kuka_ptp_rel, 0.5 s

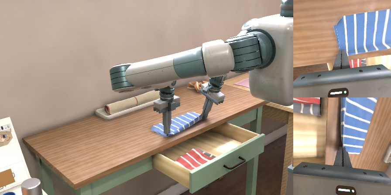R joints 85 27 -124 118 46 -66 19, 541 -118 887, 33 0 -94, 94 -1 33, 3. L joints 75 36 -102 109 69 -74 77, 535 159 890, 3 0 -100, -1 -100 0, 1. Torso joints 840. Base. Camera -589 1182 1622, 73 -59 -34, -64 -77 -4

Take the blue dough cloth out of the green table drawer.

R: PTP_REL {A1 0.03, A2 0.01, A3 0.01, A4 -0.04, A5 0.07, A6 0.04, A7 -0.07}
R: GRIP(2.5)
L: PTP_REL {A1 -2.12, A2 2.32, A3 -3.43, A4 13.36, A5 -24.65, A6 -3.77, A7 15.91}
L: GRIP(0.9)
